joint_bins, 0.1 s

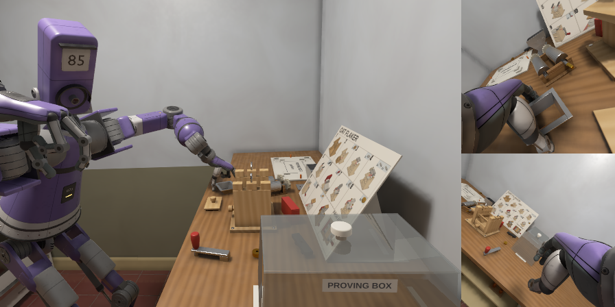R joints 117 76 -43 102 97 -84 4, 490 -340 318, 19 9 -98, 89 41 21, 38, tips 15 20 124, 24 73 125, 6 73 125, -10 41 66. L joints 138 73 -122 121 48 -75 96, 492 354 15, 0 1 -100, -78 -62 0, 87, tips 15 4 124, 24 -97 125, 6 -98 125, -10 -40 66. Torso joints 369. Base. Camera 902 -658 437, -34 91 -25, 94 34 -6

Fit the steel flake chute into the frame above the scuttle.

128 128 128 128 128 128 128 102 128 128 128 128 128 128 128 128 128 128 128 128 127 128 128 128 127 129 128 230 128 128 128 128 128 128 128 128 128 128 128 128 128 128 128 128
